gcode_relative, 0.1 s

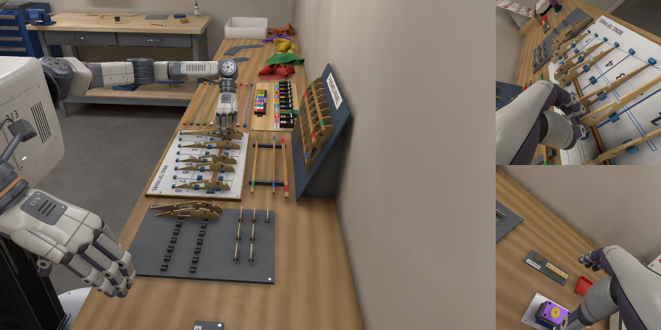R 450 -396 263, 0 -1 -100, 100 0 0, 96, tips 15 -12 123, 21 106 124, 4 106 125, -13 107 122, -28 104 102. L 521 448 51, 2 -5 -100, 0 100 -5, 0, tips 14 -40 123, 24 -53 124, 6 -53 125, -10 -43 56, -22 -42 51. Base. Camera 691 -707 646, -6 84 -54, 100 7 1

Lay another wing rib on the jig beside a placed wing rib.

T2 G91 G1 X-0.5 Y0.5 Z0.1 A-0.8 B-1.6 C0.3 S0.3
